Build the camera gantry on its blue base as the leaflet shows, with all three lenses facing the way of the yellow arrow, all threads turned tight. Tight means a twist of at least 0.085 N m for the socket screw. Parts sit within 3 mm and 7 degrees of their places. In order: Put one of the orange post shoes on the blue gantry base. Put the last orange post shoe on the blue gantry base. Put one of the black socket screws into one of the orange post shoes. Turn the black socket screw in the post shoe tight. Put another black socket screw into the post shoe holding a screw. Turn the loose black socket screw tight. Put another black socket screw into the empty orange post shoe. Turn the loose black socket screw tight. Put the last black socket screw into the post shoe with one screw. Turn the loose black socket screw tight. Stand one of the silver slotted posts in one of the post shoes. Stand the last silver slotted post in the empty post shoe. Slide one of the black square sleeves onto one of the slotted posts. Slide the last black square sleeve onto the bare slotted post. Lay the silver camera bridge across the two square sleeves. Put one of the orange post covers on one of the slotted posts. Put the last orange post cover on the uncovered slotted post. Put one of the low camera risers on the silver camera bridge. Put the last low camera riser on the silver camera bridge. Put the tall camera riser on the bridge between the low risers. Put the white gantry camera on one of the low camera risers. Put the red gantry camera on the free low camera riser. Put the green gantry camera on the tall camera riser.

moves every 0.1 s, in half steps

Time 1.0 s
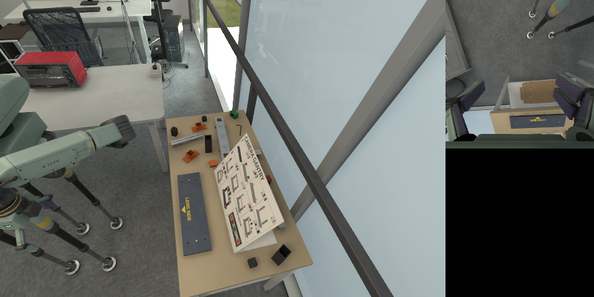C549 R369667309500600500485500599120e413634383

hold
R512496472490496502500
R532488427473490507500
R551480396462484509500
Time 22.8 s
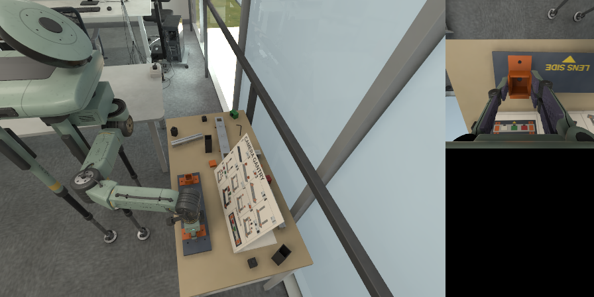C549 R479715323499600501478498598038e391664344

R523554460e526526499
R512536482
hold
R503500500500500500500
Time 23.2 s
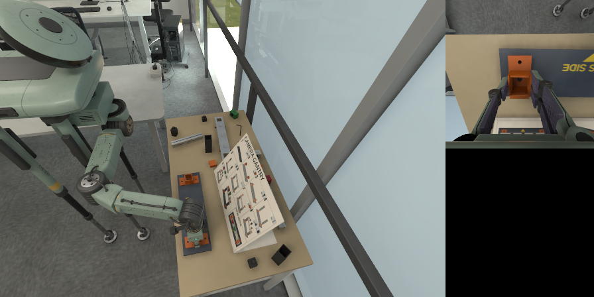C549 R481721320500600500479500598038e394668344

R501500502
hold
R500502503500502500500
R497504502
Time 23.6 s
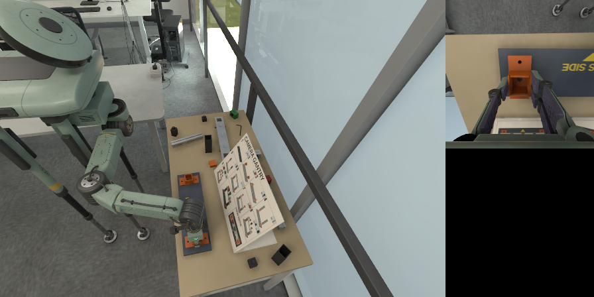C549 R481722320500600500480500598038e394668344

R497508502
R498510501
R500510500
R500510500
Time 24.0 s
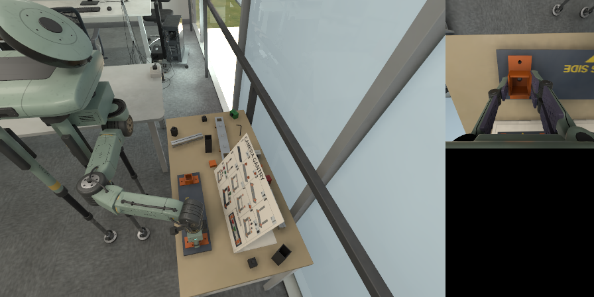C549 R481724320500600500480500598038e394669344

R500510500
R500508500
R500506500
hold
R500498500
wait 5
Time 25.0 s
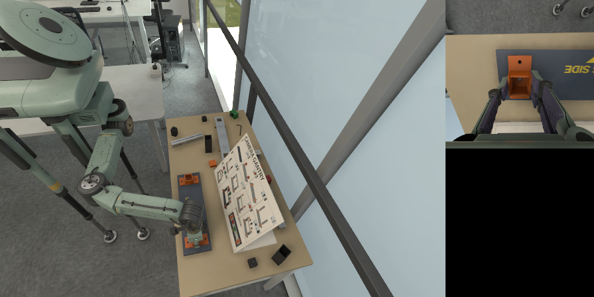C549 R481725320500600500480500598038e394670344

R500498500500500500513
hold
hold
hold
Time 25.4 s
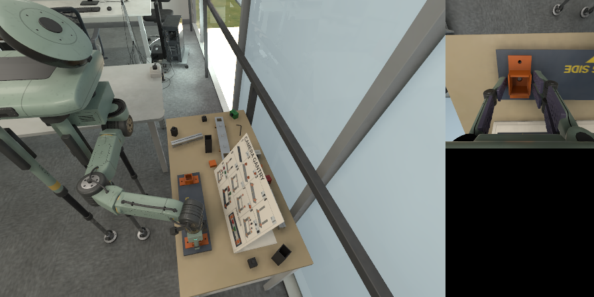C549 R481724320500600500480500598052e394670344

hold
hold
R500488500
R498462501
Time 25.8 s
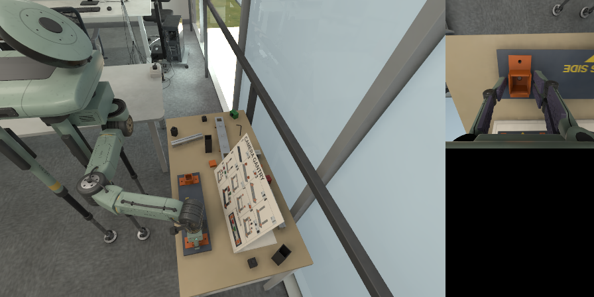C549 R481722320500600500480500598051e394669344

R493446522
R479444564500504500500e468470500
R471456601500506500470e456472499
R471472618500506500500e458482500
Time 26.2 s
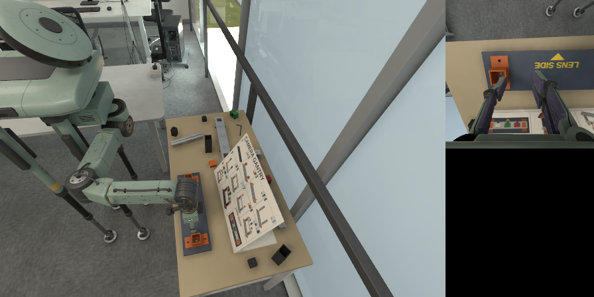C549 R476711336500600499482501598048e388663344

R478488625503506500500e471490501
R484494631503506500500e488492501
R490496632503508500500e506490501
R499498630503508500500e524488503
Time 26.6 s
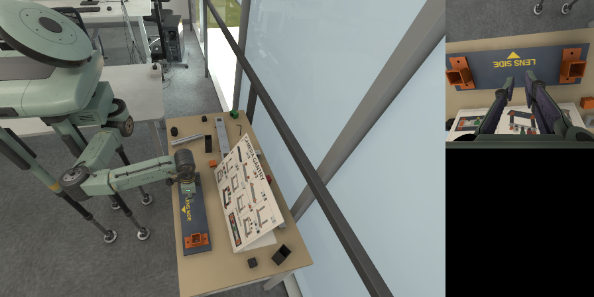C549 R472710364501600499488501599021e384661344

R510502630504508502500e544490503
R520502630503508500500e561486506
R527502630503508500500e577484512
R538502627501508502500e590482517
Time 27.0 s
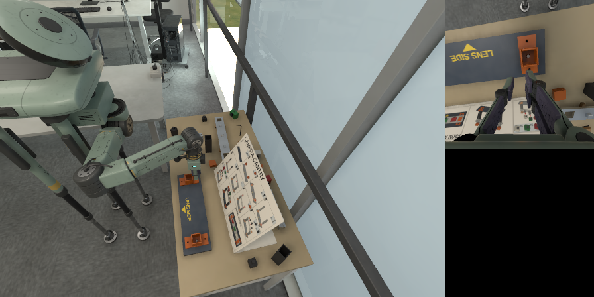C549 R477710392500600499494501600021e396657346

R547504619503508500500e602484527
R556504615503508500500e607486535
R565504611502510499500e609490544
R575504607502510499500e612492556
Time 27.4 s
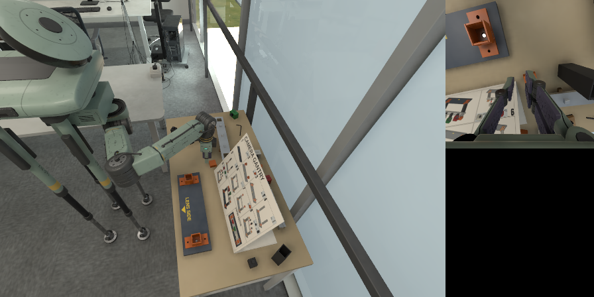C549 R489711417500600500501500600021e420654355

R583504598502508499500e608496564
R591504592502508499500e605498573
R598504585500508497500
R604506579500508497500
